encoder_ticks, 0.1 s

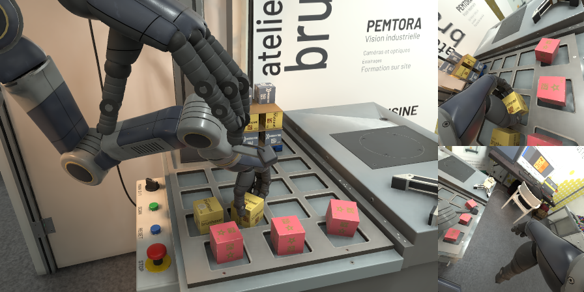R joints -83 78 47 113 -79 -100 -20, 398 -24 1040, 0 0 -100, 100 0 0, 96, tips 15 -12 123, 21 106 124, 4 106 125, -13 107 122, -28 104 102. L joints 35 24 -55 98 -16 -100 68, 489 246 757, 0 0 -100, -61 -79 0, 46, tips 16 -15 125, 21 -76 126, 4 -76 126, -13 -75 122, -27 -77 109. Torso joints 495. Base. Camera 458 -308 1157, -5 89 -44, 100 4 -2
1104,2937,2581,3338,1144,910,1818,96,15,-12,123,21,106,124,4,106,125,-13,107,122,-28,104,102,2445,2326,1422,3166,1870,909,2820,46,16,-15,125,21,-76,126,4,-76,126,-13,-75,122,-27,-77,109,495,0,0,2048

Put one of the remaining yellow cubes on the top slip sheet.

1104,2937,2581,3338,1144,910,1818,96,15,-12,123,21,106,124,4,106,125,-13,107,122,-28,104,102,2437,2343,1434,3181,1881,882,2810,29,16,-31,122,21,-70,125,4,-73,125,-13,-73,122,-27,-74,109,495,0,0,2048
